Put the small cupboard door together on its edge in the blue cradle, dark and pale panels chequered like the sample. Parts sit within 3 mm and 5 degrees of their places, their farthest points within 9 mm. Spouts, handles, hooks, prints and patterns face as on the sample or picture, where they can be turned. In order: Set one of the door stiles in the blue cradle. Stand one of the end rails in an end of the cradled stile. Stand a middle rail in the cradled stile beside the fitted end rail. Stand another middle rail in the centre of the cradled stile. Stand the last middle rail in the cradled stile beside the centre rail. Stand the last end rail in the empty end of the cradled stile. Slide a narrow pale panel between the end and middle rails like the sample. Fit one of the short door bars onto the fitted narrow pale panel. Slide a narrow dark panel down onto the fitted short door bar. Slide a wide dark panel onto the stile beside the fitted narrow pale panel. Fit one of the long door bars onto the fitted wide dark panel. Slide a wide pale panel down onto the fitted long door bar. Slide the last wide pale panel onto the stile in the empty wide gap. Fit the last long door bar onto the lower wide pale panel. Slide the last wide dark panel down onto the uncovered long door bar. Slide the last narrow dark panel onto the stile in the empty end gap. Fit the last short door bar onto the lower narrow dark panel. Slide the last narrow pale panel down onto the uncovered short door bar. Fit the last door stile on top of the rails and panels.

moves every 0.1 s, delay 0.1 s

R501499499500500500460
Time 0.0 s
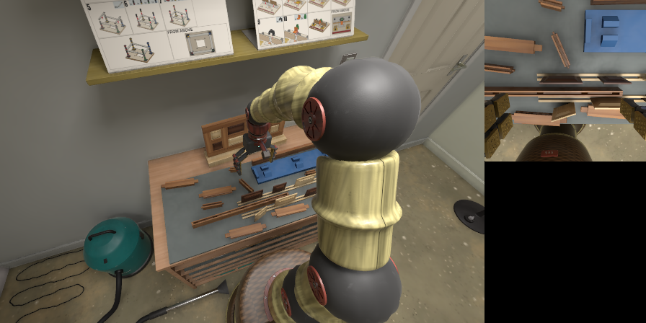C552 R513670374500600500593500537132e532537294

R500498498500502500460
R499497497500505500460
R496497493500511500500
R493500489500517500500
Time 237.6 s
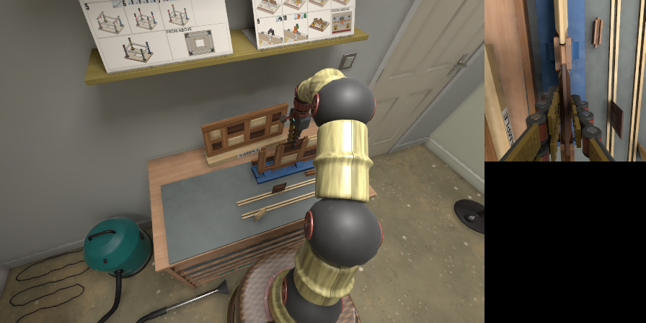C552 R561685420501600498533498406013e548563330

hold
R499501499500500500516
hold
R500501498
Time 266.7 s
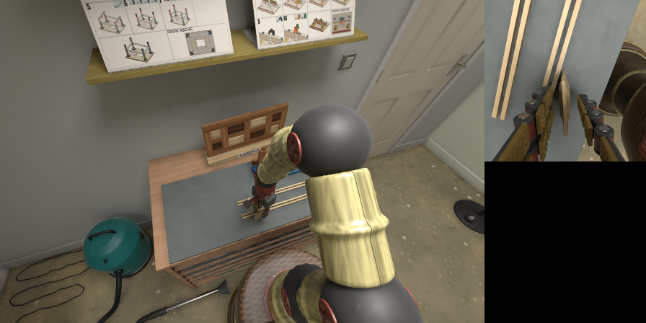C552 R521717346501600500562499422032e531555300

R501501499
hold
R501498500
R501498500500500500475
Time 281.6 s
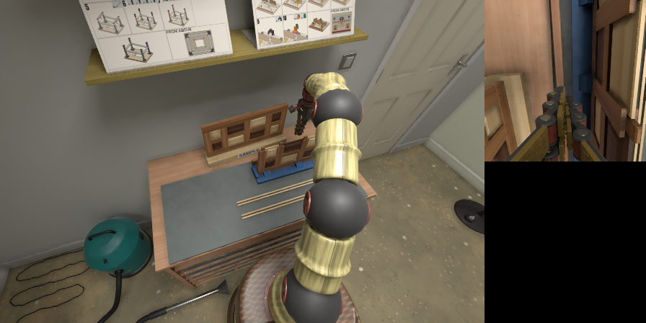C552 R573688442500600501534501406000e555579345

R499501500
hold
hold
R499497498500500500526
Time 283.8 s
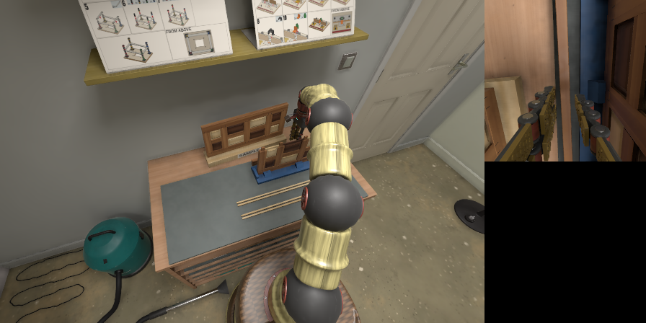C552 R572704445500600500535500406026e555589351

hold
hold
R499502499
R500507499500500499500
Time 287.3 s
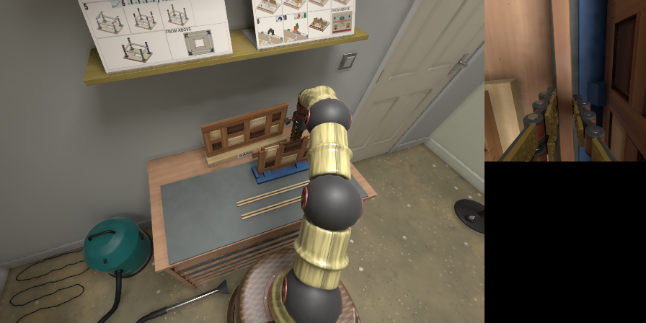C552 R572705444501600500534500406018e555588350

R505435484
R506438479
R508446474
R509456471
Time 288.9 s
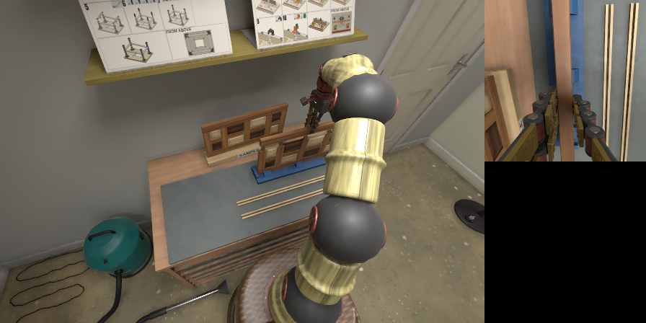C552 R579666426500600501533501405018e556560328

R499509498
R500507499
R499506498
R499504498
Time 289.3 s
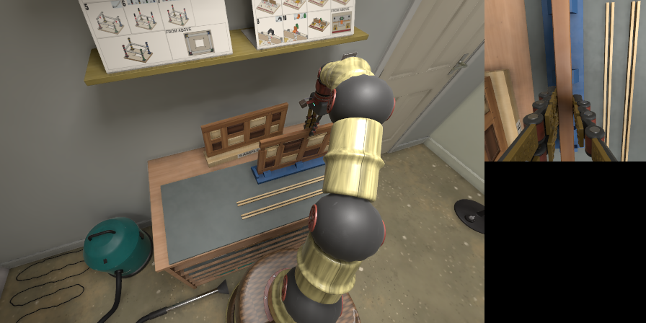C552 R579670426500600500533500405018e556562329

R499505498
R500507498
R500505498
R500503498500500500500
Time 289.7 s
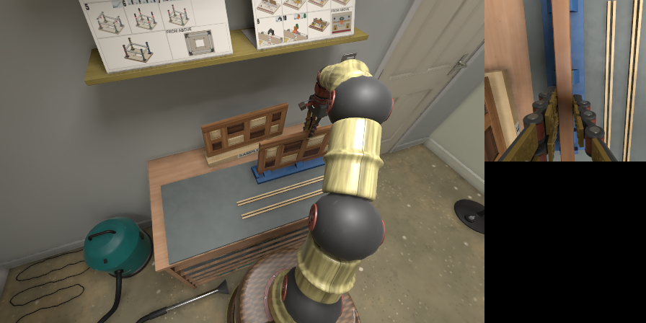C552 R579672426500600500533500405018e556563331

hold
hold
R500506498
R499508497499500500500
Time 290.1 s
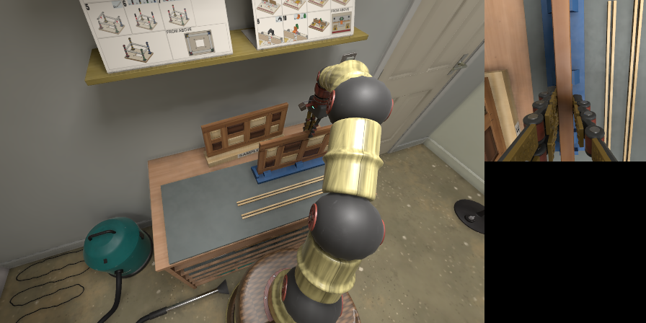C552 R579672426499600500533500405018e556563331

R499507497
hold
hold
hold
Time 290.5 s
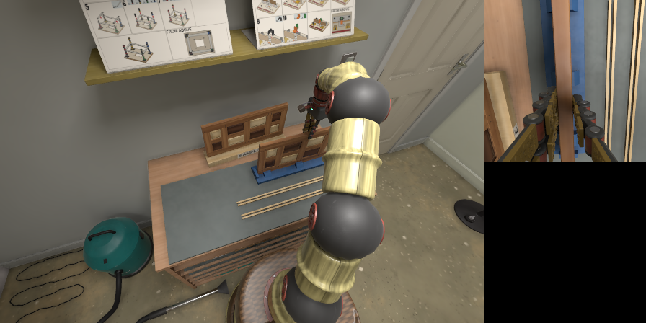C552 R579675426500600500533500405018e556564331

R500505497
R500510497
hold
hold
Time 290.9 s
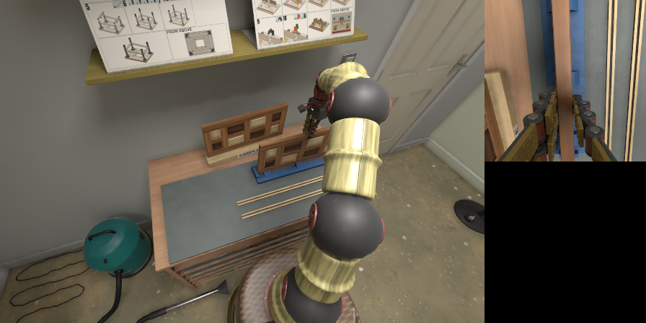C552 R579675427500600500533500405018e557564332

R499515497
R499519496
R499520496
hold
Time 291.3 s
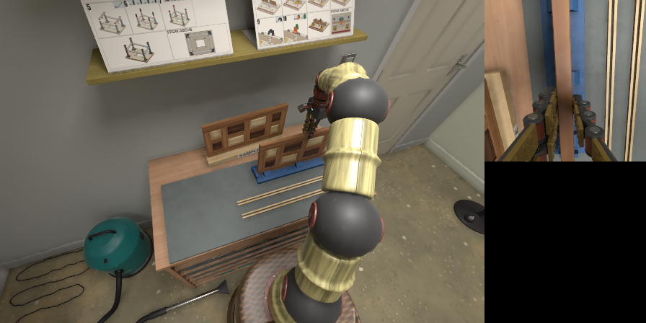C552 R579675428500600500533500405018e557565334

hold
R499515496499500500515
R500510497
R500504497500500500500
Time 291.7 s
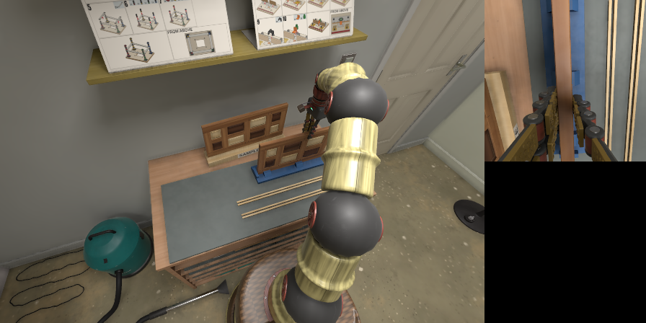C552 R579675428500600500533500405018e557565335

R500498497501500500500
R500488498
R499491495
hold
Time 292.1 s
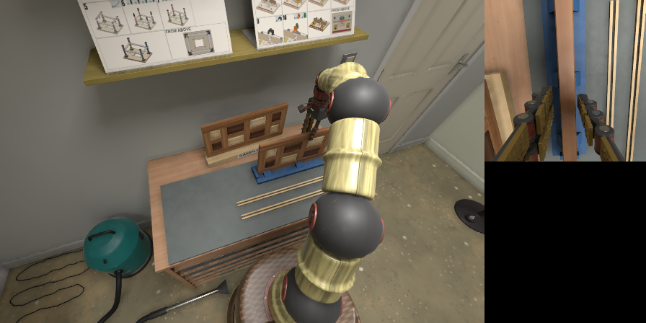C552 R578675426500600500533500405033e556564331

R499498499
hold
hold
hold
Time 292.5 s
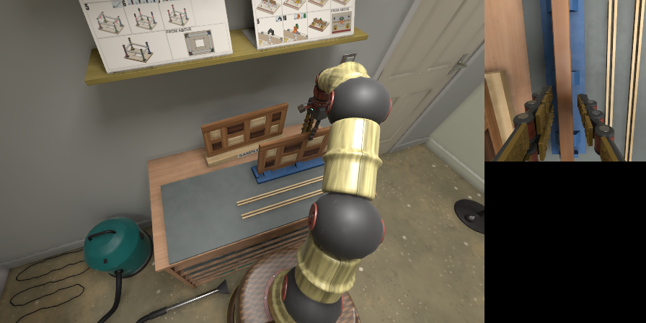C552 R578675426500600500533500405033e556564331

hold
R499493498
R499488498
R498481496
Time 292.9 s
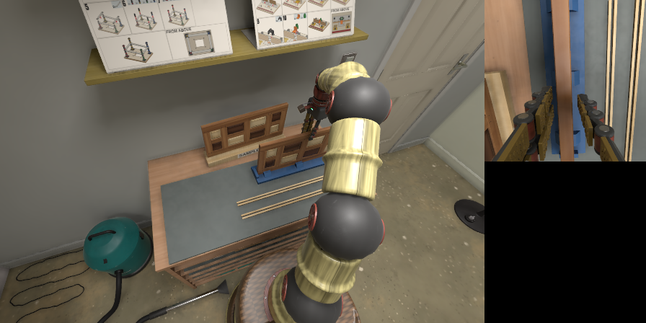C552 R578674426500600500533500405033e556563331

R496476491
R492471484
R489470476
R486475466
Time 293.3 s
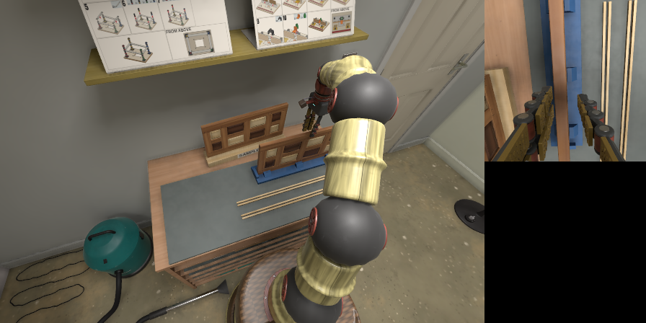C552 R576664421500600501533500405033e553556323

R485482458
R487490453
R491494454
R496497459
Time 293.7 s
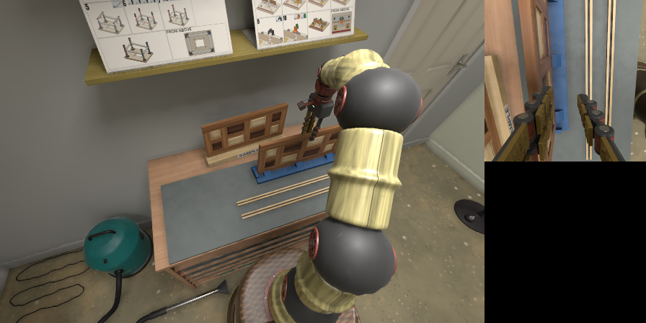C552 R572658407501600501533501406033e551548311

R499498467
R501499476
R501499485
R501498493
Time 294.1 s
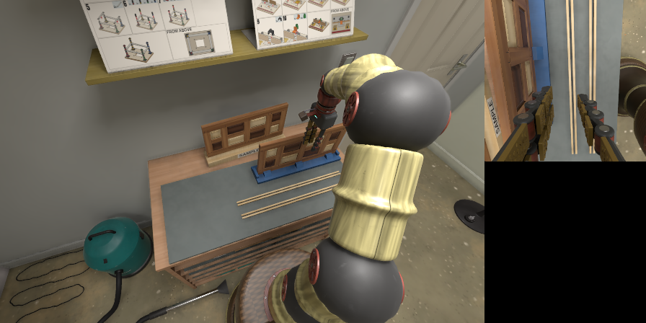C552 R571658394500600501533501405033e549544301

hold
hold
hold
hold
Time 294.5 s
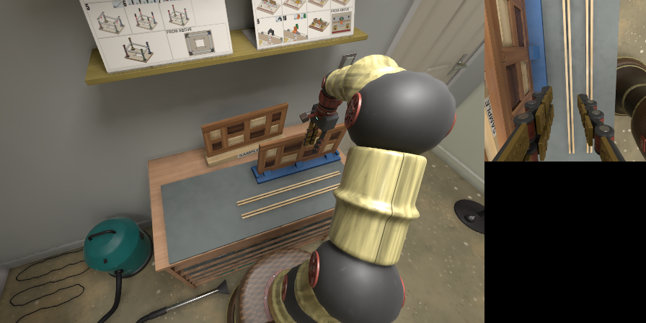C552 R571658392500600500533500405033e549543300

hold
hold
hold
hold
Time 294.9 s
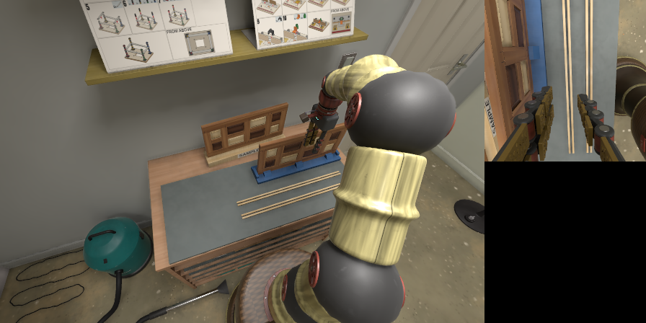C552 R571658392500600500533500405033e549543300

hold
hold
hold
hold
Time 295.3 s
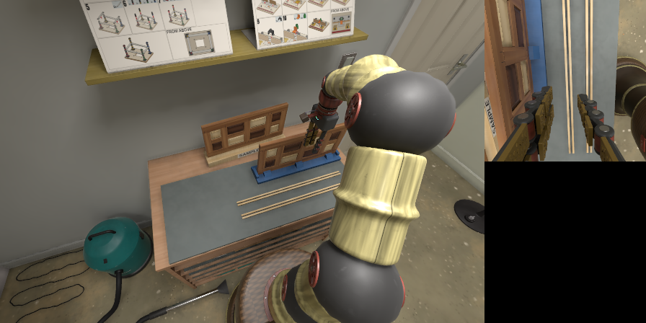C552 R571658392500600500533500405033e549543300

done
